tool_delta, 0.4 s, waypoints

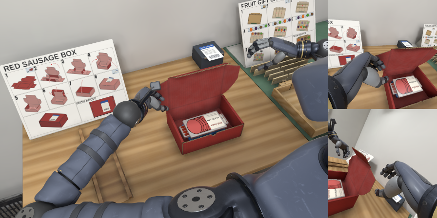R 310 600 774, -71 70 5, -65 -69 32, 48, tips 15 15 125, 21 79 126, 4 78 125, -13 79 122, -28 81 109. L -31 637 607, 61 73 30, 41 4 -91, 25, tips 15 -27 125, 21 -67 125, 4 -67 125, -13 -68 122, -28 -70 109. Base. Camera 832, -3 74 67, 100 4 0

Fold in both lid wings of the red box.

R493496501506503526484t500509500i500490500m500492500r500489500l500489500 L483449474520522481500t500500500i500500500r500500500l500499500 B500500500
